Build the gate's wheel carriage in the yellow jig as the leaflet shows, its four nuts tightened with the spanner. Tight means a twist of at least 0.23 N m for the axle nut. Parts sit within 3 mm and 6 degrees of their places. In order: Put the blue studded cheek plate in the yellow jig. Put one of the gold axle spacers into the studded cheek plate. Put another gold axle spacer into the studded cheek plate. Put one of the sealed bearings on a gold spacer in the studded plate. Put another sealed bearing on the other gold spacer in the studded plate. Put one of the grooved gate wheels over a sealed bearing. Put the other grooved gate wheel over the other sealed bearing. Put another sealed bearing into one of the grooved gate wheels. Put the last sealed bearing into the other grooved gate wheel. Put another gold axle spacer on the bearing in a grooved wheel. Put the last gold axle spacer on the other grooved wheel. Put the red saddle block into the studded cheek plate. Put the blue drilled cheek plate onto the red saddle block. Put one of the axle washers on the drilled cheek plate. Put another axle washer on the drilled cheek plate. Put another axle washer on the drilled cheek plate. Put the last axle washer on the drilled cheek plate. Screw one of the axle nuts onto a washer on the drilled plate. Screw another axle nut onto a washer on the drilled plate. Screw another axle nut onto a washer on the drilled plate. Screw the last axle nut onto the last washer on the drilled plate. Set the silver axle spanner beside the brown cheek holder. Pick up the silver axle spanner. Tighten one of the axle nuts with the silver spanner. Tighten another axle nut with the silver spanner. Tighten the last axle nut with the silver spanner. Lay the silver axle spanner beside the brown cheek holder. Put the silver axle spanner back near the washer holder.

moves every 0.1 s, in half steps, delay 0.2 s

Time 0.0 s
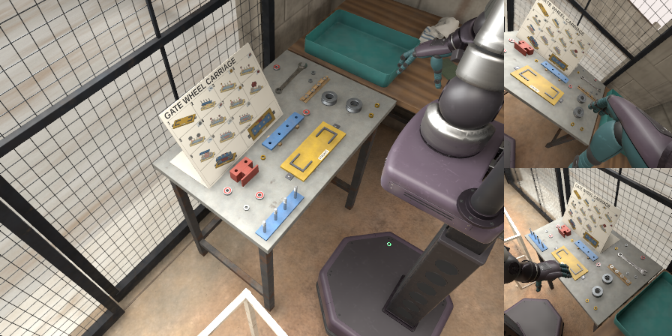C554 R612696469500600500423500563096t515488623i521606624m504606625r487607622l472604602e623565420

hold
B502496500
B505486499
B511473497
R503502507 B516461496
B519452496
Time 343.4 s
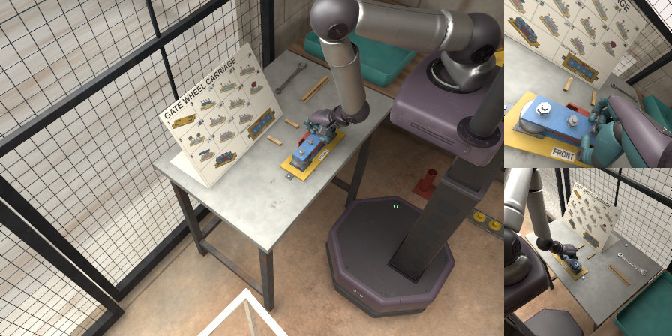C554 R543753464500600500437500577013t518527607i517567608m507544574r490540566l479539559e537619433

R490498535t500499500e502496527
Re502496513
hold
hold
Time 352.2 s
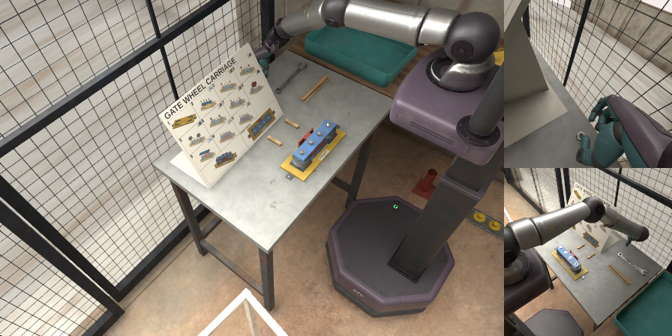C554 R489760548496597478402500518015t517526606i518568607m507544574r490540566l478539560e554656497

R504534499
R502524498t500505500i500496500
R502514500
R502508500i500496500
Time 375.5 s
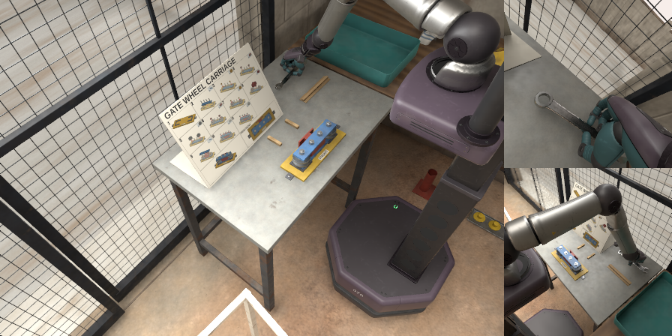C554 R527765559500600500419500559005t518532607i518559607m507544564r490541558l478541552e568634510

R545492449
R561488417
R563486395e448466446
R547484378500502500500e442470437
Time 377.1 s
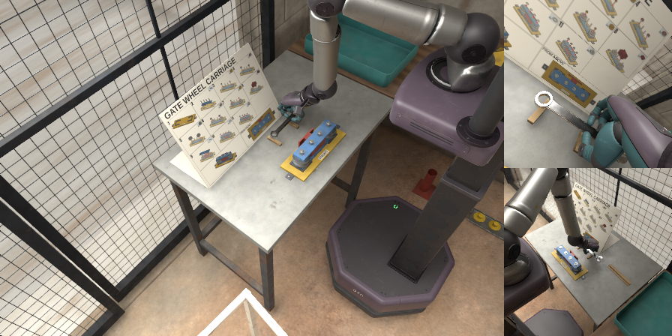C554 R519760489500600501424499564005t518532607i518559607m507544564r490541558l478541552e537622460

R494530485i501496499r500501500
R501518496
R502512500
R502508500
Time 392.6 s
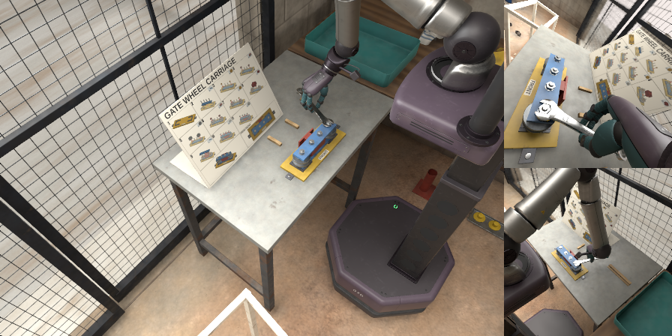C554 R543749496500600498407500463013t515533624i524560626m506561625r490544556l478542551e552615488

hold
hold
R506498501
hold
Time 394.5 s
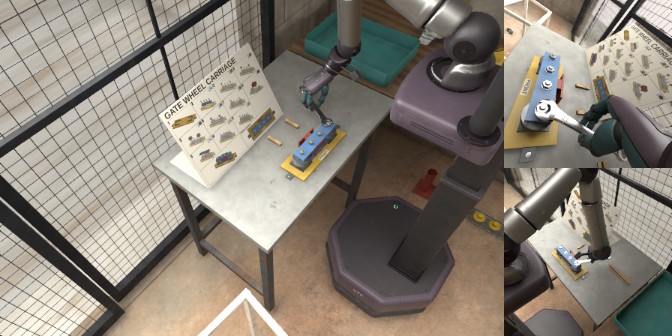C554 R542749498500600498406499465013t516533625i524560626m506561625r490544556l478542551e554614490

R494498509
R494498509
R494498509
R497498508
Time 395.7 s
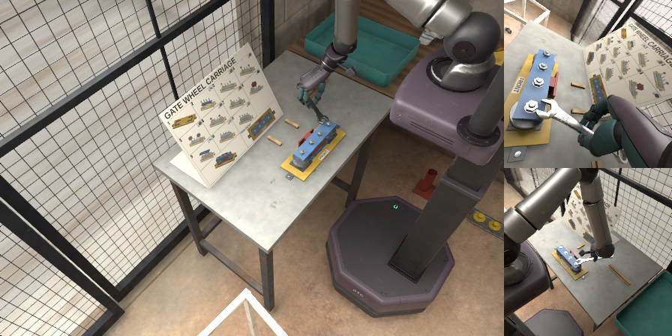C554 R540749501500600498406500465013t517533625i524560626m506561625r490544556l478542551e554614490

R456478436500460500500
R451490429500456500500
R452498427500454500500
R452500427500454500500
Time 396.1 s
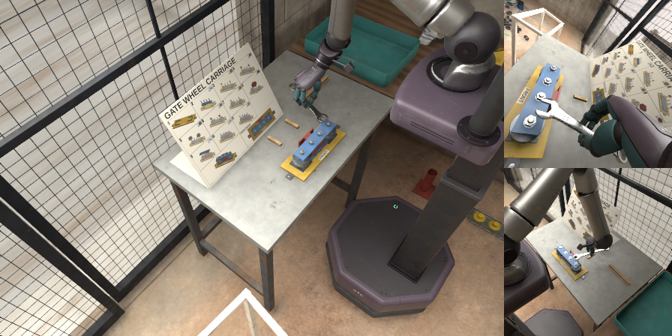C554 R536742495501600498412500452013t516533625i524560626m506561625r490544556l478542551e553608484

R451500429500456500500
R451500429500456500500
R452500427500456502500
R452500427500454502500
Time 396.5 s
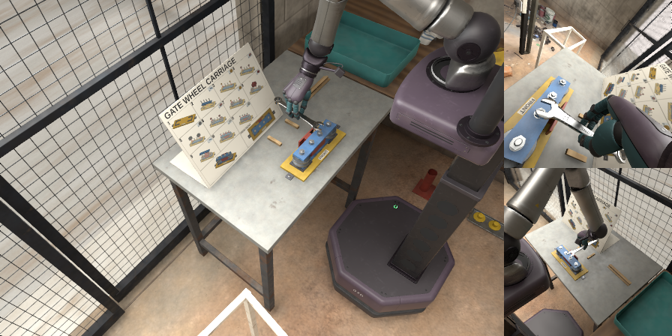C554 R527742482501600499428500430013t516533625i524560626m506561625r490544556l478542551e548608475

R451500429500454500500
R451500429500454500500t501517494
R451500429500456500500
R451500429500456500500
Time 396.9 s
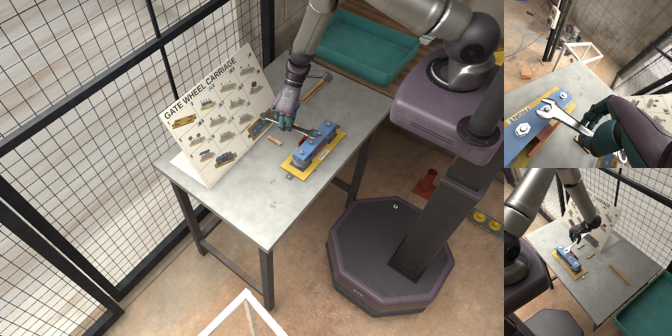C554 R517742468501600499453500412013t516533625i524560626m506561625r490544556l478542551e543610466

R451500429500456500500
R451500429498454500500
R453502429498454500500
R455506431500456500500
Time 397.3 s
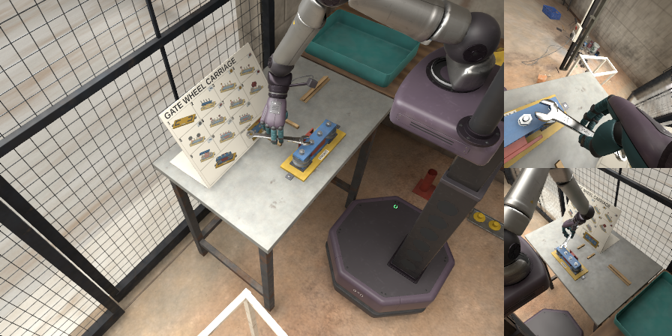C554 R508743456502600500478500402013t515533624i524560626m506561625r490544556l478542551e539613456

R463524443500464500500
R473540459500476502500
R488536478500486502500
R496520489
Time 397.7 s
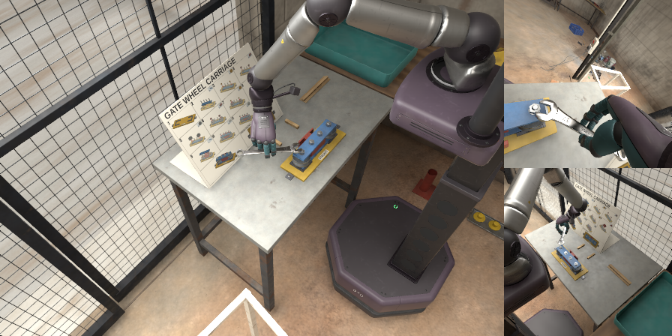C554 R500745444502600500503500400013t515533624i524560626m506561625r490544556l478542551e536619447

hold
R502498500
hold
hold
hold
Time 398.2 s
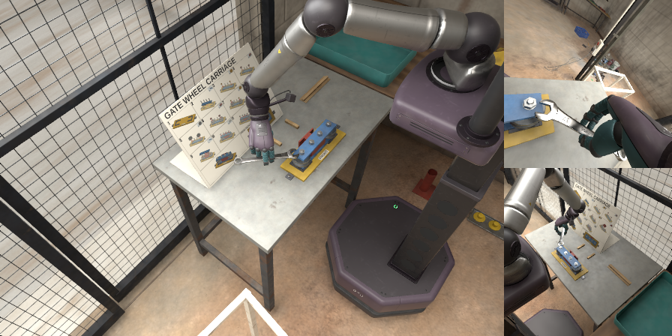C554 R499749442502600500507500400013t515533624i524560626m506561625r490544556l478542551e535625445

hold
R504496501
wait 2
R506496501
R510496502498502500500t504517494m500493497
R514498502498504500500
R516498503
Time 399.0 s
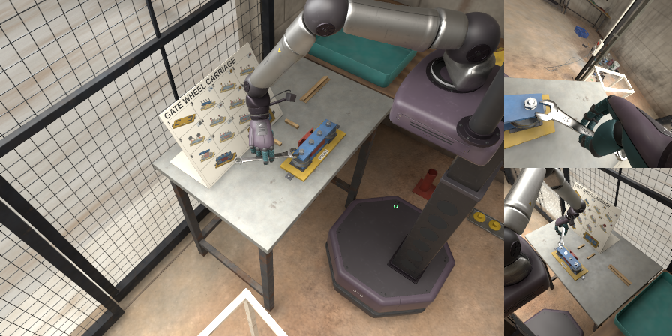C554 R499749443502600500507500400013t515533624i524560626m506561625r490544556l478542551e535625446

R516498501
R516498501
R518498501
R518498503
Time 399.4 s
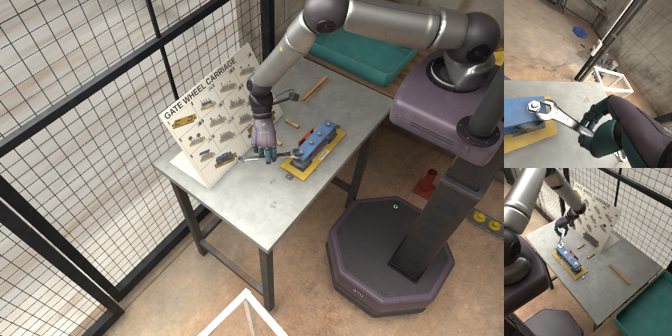C554 R501749443502600499505499400013t516532624i524560626m506561625r490544556l478542551e535624446

R518498503
R515498505
R515496505
R515496505
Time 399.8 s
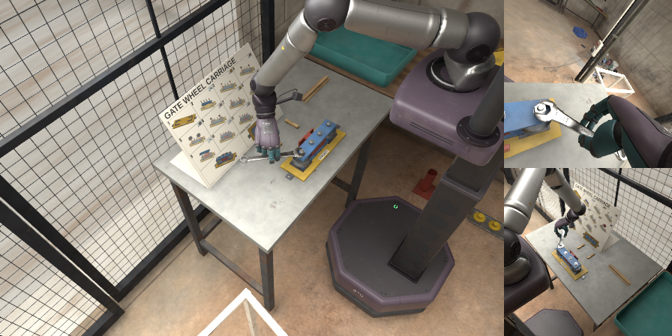C554 R504749443502600499505499400013t515532624i524560626m506561625r490544556l478542551e535623447

R513496504
R510498504
hold
R502498500
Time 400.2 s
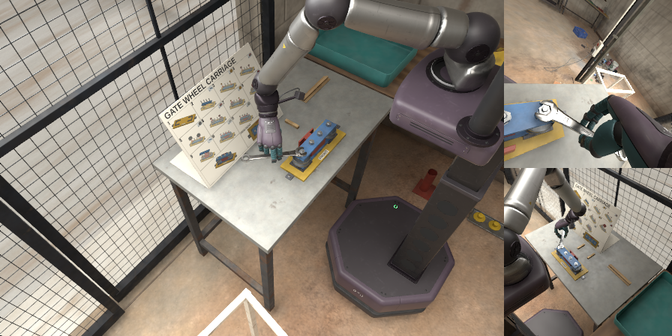C554 R505749444501600499505499400013t515532624i524560626m506561625r490544556l478542551e536622447

hold
hold
R504498499
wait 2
R504498511500514500500
R502498523500530500500
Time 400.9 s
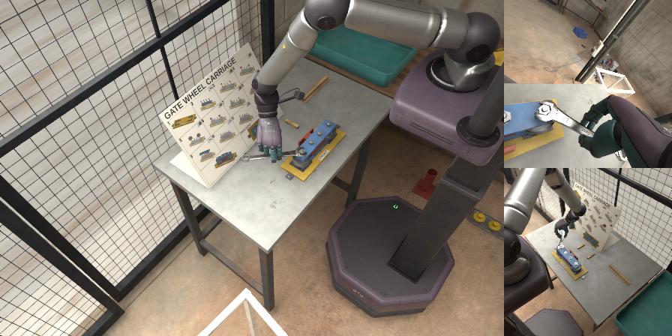C554 R505749444502600499505499400013t515532624i524560626m506561625r490544556l478542551e536622447

R504498533500542500500
R506498536500544500500
R508498536500544500500
R510498534500546500500
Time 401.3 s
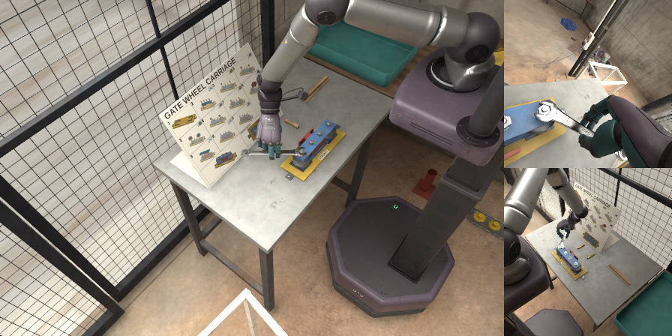C554 R505749448502600499488499401013t515532624i524560626m506561625r490544556l478542551e536621450

R512498535500546500500
R515498533500544500500
R512498522500530500500
hold
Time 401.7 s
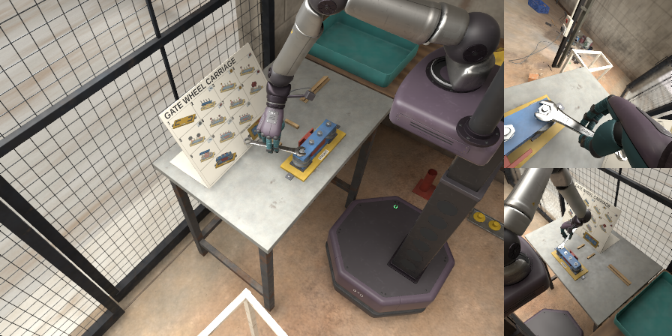C554 R506749453501600498463499407013t515532624i524560626m506561625r490544556l478542551e538618456

hold
hold
R510498510500516500500
R515498521500530500500
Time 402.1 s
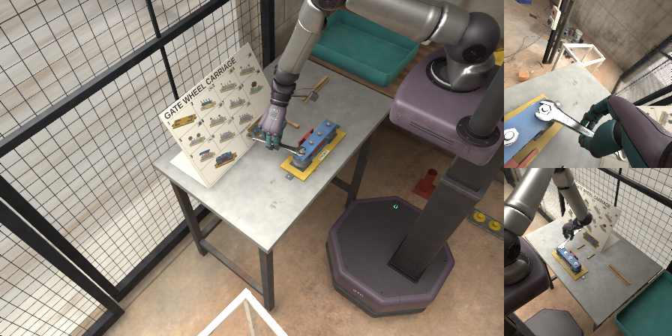C554 R506749456501600498454499411013t515532624i524560626m506561625r490544556l478542551e539617458

R520498528500540500500
R524498528500542500500
R524498526500544500500
R526498525500544500500
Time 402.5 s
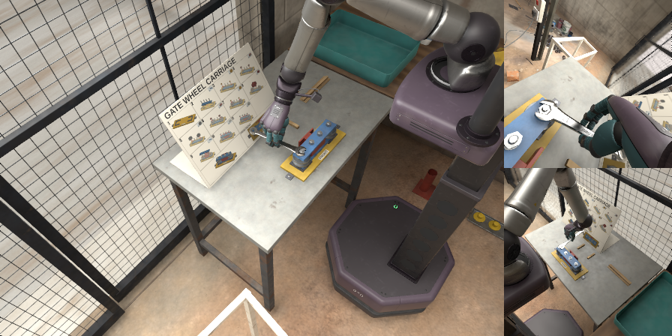C554 R508749459501600498440499420013t515532624i524560626m506561625r490544556l478542551e540615461

R527498523500544500500
R527498521500542500500
R522498514500530500500
hold
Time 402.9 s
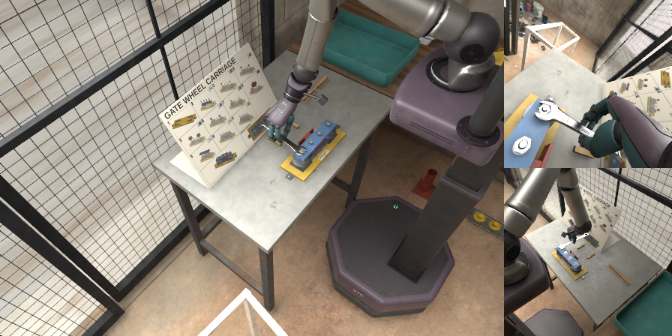C554 R511749463500600498423499436013t515532624i524560626m506561625r490544556l478542551e542613466

hold
hold
hold
R513498504500514500500
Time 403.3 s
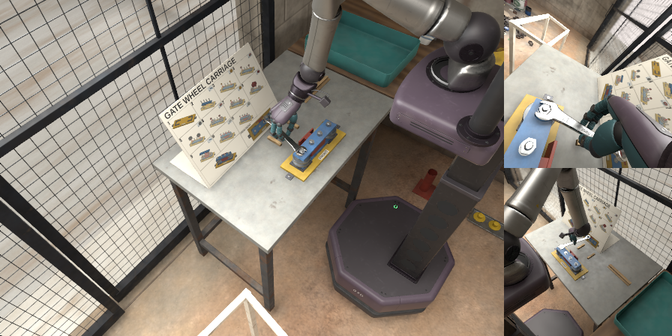C554 R513749465500600498416499446013t515532624i524560626m506561625r490544556l478542551e543612468

R522498512500528500500
R530498515500540500500
R534498514500542500500
R534498512500544500500
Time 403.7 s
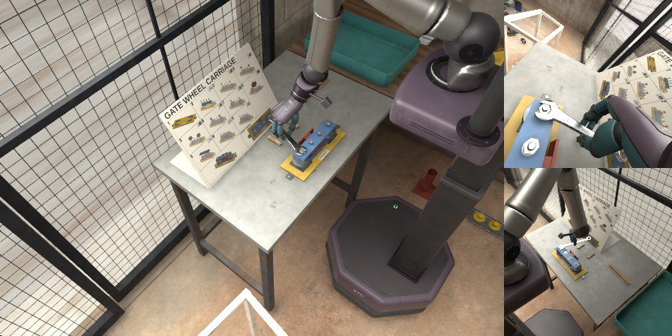C554 R515749466500600498411499455013t515532624i524560626m506561625r490544556l478542551e543612468

R535498510500544500500
R535498508502544500500
R535498506502540500500
R528498505502528500500
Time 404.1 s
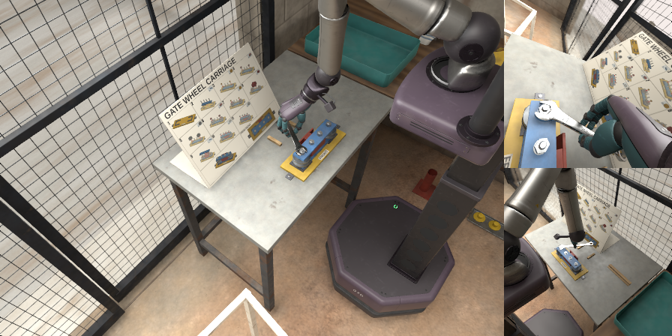C554 R520749468499600498402498479013t515532624i524560626m506561625r490544556l478542551e543611468

R516498501500516500500
hold
hold
hold
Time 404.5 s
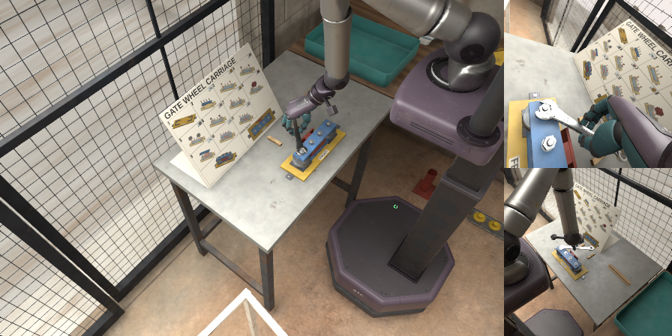C554 R524749469499600499400498494013t515532624i524560626m506561625r490544556l478542551e543611465

R512498500500510500500
R520498501500522500500
R528498501500530500500
R531498499500532500500
R531498497500534500500
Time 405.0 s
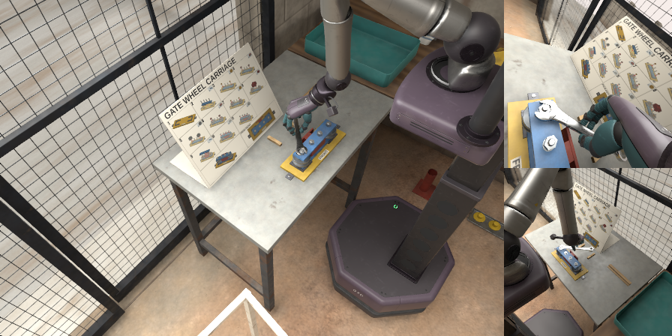C554 R525749469499600499400499500013t515532624i524560626m506561625r490544556l478542551e542612465

R529498497500532500500
R521498497500524500500
hold
hold
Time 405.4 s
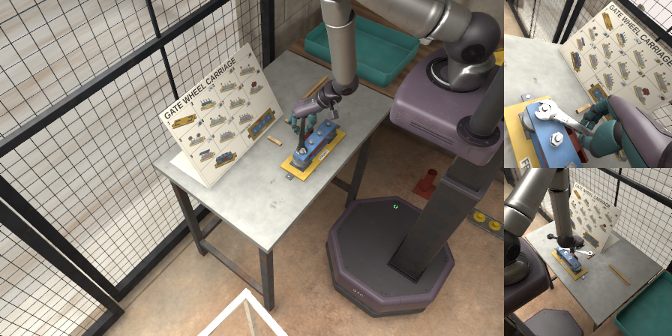C554 R529749469498600499402498519013t515532624i524560626m506561625r490544556l478542551e541612462

hold
hold
R500498500500494500500
R496498501500488500500
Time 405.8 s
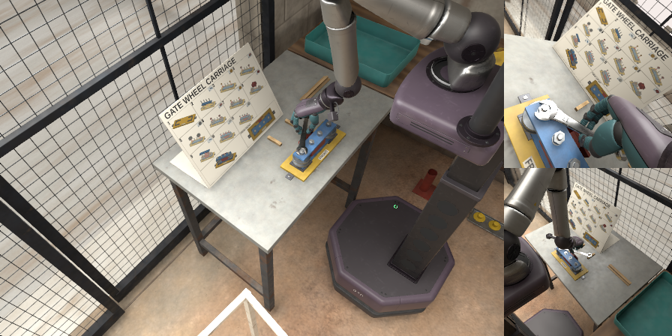C554 R530749469498600499403498525013t515532624i524560626m506561625r490544556l478542551e541613461

R495498503
hold
hold
hold
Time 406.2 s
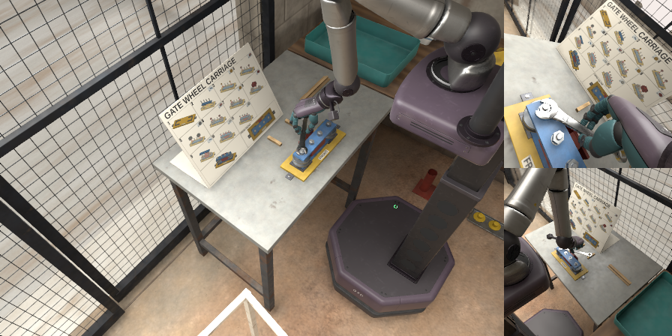C554 R530749469498600499402499520013t516532624i524560626m506560625r490544556l478542551e541612462

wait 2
R502498502
R501498506
R500498510
R502498514
R502498514
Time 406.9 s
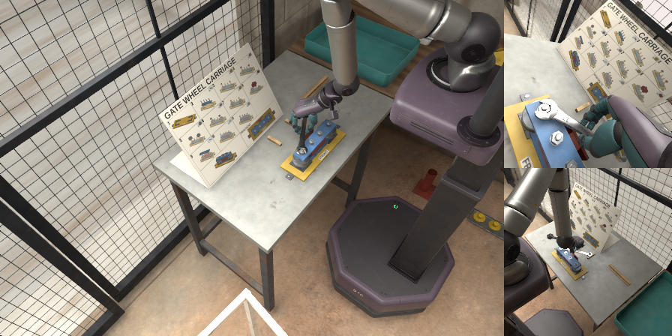C554 R529749470498600499402499519013t516532624i524560626m506560625r490544556l478542551e541612462

R502498514
R500498514
R500498514
R502498513
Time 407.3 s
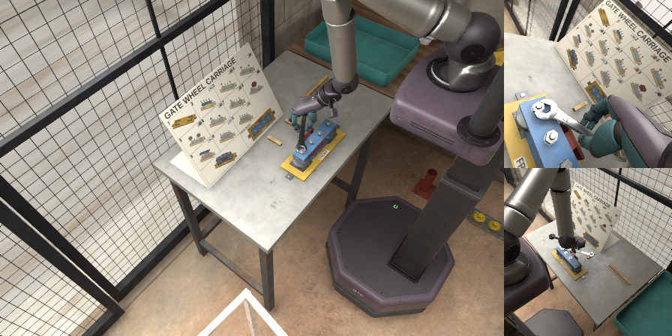C554 R529749472498600499402498519013t516532624i524560626m506560625r490544556l478542551e542612464

hold
hold
hold
R500474498500498500500
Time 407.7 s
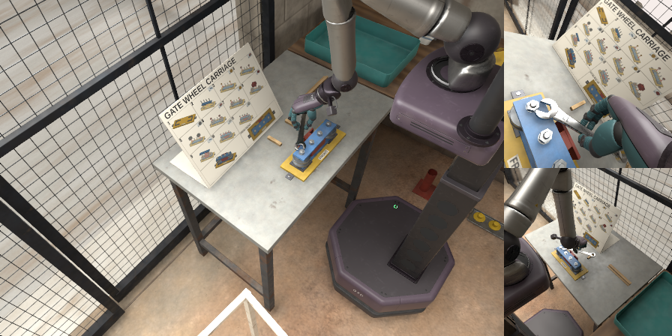C554 R529749474498600499402499519013t516532624i524560626m506560625r490544556l478542551e542612466

R499454494500492500500
R489450480500470500500
R480462464500446500500e520460499
R467480454502428500500e515478507
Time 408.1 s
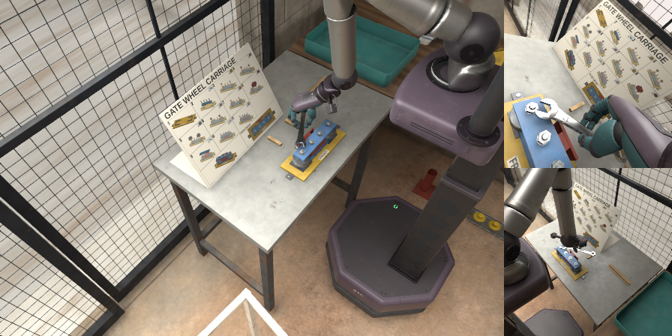C554 R529747474498600499402499519013t516532624i524560626m506560625r490544556l478542551e544609465

R464492449502420500500e509490510
R464498447500418500500e506498513
R466500448500416500500
R466500448500416500500
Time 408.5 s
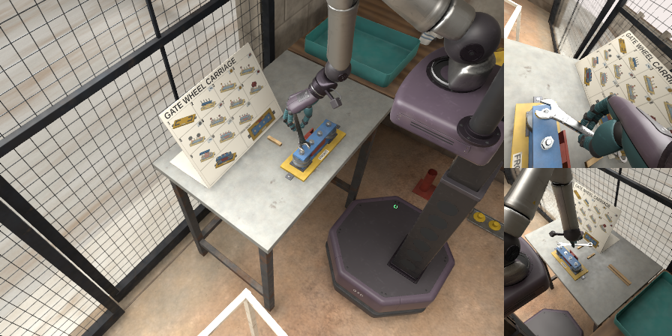C554 R524742467499600499402499481013t516532624i524560626m506560625r490544556l478542551e547603466

R466500448500416500500
R466500448500418500500e481520470
R466500448500418500500
R466502448500416500500
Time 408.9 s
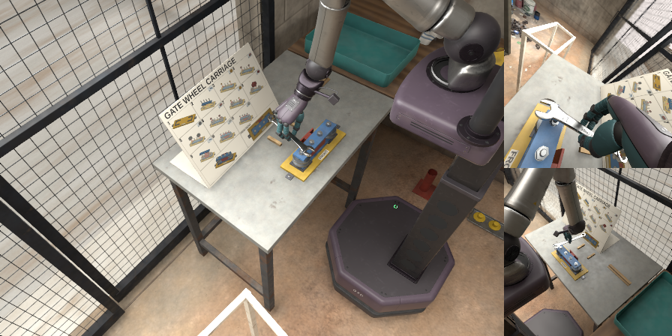C554 R517742457499600499423499436013t516532624i524560626m506560625r490544556l478542551e546604467

R467502446500416500500
R466502448500416500500
R467500446498418500500
R466502448500418500500
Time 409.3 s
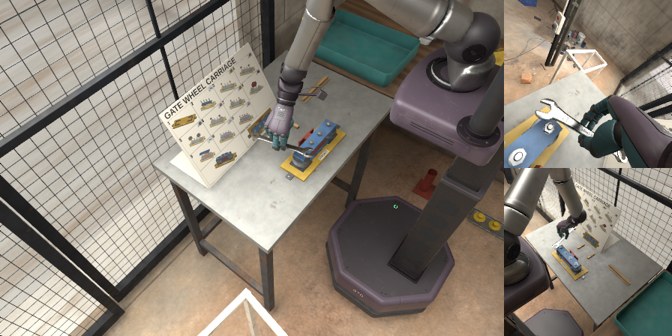C554 R510743448500600499463499407013t516532624i524560626m506560625r490544556l478542551e542609458

R468506448500420498500t502517495i498488495
R475526459500434500500
R481542470500452500500
R491538484500474500500
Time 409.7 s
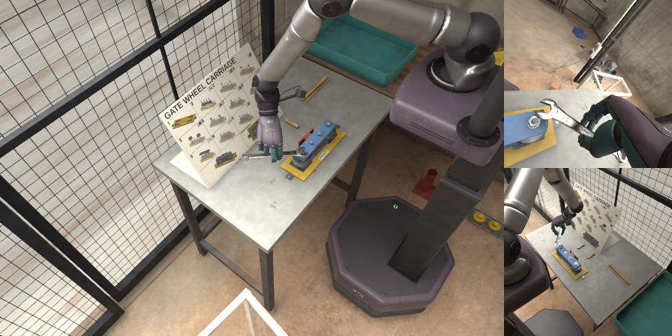C554 R504743439500600499511499401013t516532624i524560626m506560625r490544556l478542551e537616447

R497520491500488500500
hold
hold
hold
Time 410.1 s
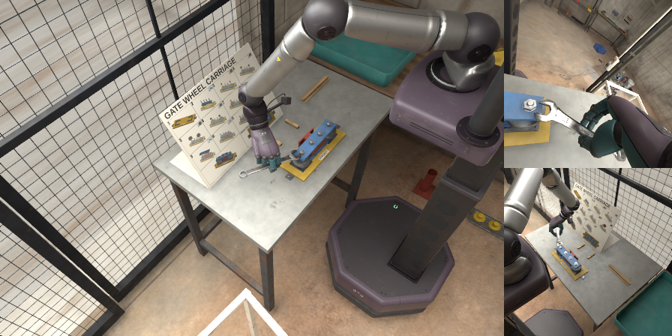C554 R501749435501600499532499405013t515532625i524559625m506560625r490544556l478542551e534626443

hold
R506496503498502502500
R509496506497504504500
R513496508
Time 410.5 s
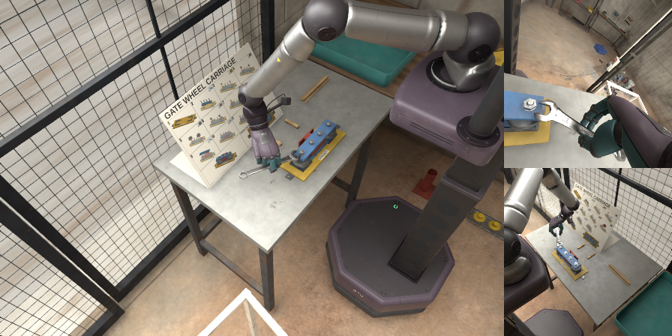C554 R501750435501600499533499406013t515532625i524559625m506560625r490544556l478542551e534626442

R515496507
R515496505
R515498505
R515498505
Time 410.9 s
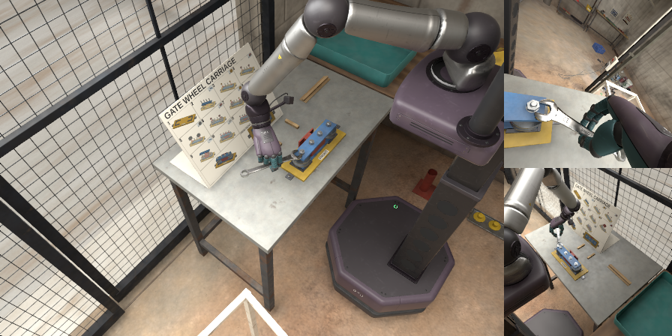C554 R503749436500600498531498405013t515532625i524559625m506560625r490544556l478542551e535624444

R515498507
R515498507
R515498509
R515498509
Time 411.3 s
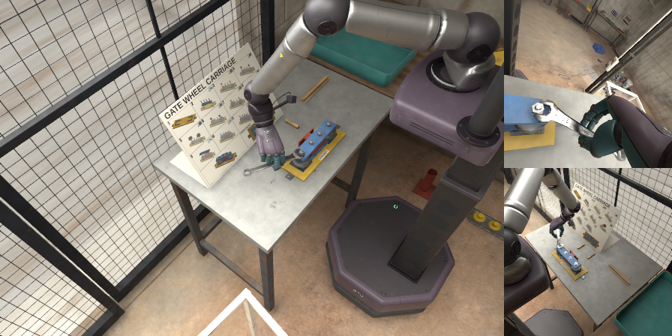C554 R505749437500600498531498405013t515532625i524559625m506560625r490544556l478542551e535623444

R515498509t504518494
hold
hold
R502498500
